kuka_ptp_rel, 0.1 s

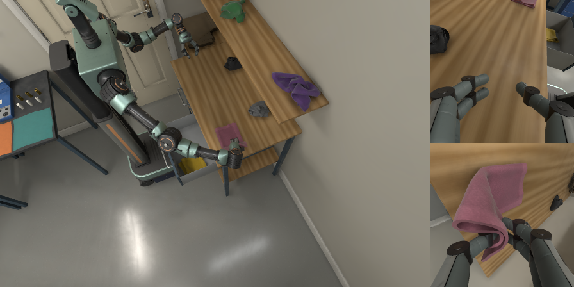R joints 35 46 40 80 -93 -118, 547 -513 916, 30 62 -72, 0 75 66, 0, tips 0 -11 147, 12 6 148, -12 6 147. L joints 19 24 84 70 -95 23, 533 224 914, 10 -72 -68, -96 -25 12, 39, tips 0 29 146, 12 -28 146, -12 -28 146. Torso joints 743. Base. Camera 301 -1060 2148, 10 43 -90, 93 -35 -6

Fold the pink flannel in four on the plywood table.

R: PTP_REL {A1 1.00, A2 -0.10, A3 -1.49, A4 -0.71, A5 -0.18, A6 -0.87}
L: PTP_REL {A1 0.03, A2 0.05, A3 -0.13, A4 0.07, A5 0.02, A6 -0.09}
L: GRIP(39.9)
SET_base({forward -0.5, left 3.2, turn_left 0.00})
